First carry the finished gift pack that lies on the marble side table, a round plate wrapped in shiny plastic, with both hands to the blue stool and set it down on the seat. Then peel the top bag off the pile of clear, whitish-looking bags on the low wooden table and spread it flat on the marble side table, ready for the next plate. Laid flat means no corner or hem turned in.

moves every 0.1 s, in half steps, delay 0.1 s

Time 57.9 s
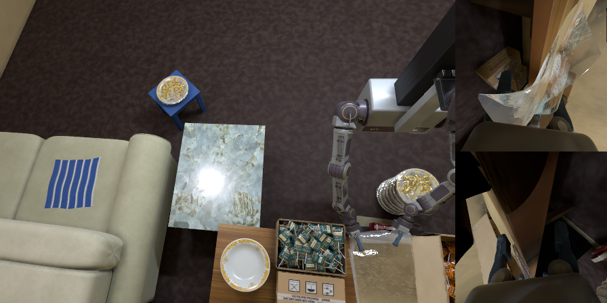C568 R619897266528549417484587546072e590824348 L661892272459550424476414456063e710812332

hold
hold
hold
hold
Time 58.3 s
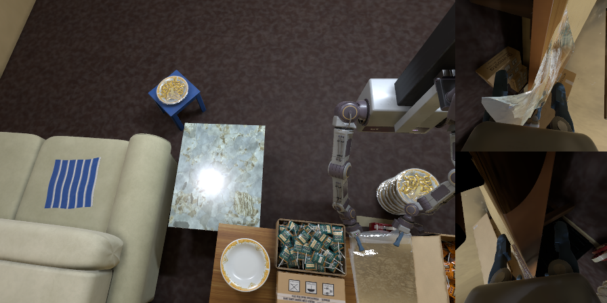C568 R619897266528548417484587546072e591824348 L662892271459550424476414456072e710812332

hold
hold
hold
hold
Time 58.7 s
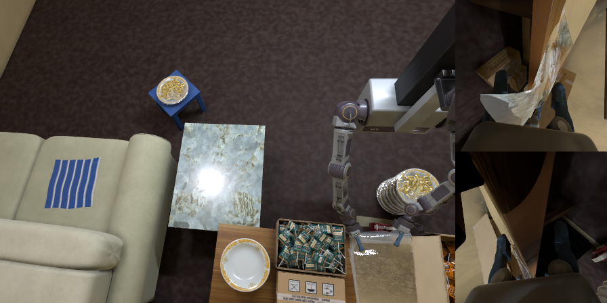C568 R619897266528548417484587546072e590824348 L662892271459550424476414456072e710812332

hold
hold
hold
hold
hold
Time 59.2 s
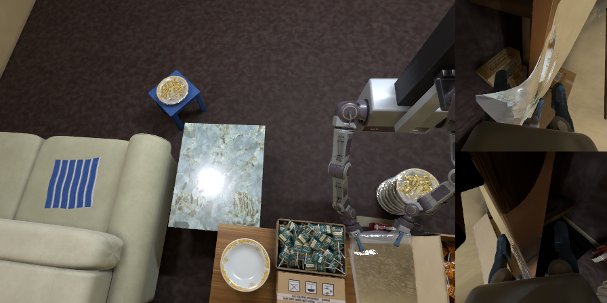C568 R619897266528548417484587546072e590824348 L662892271459550424476414456072e710812332

hold
hold
hold
hold
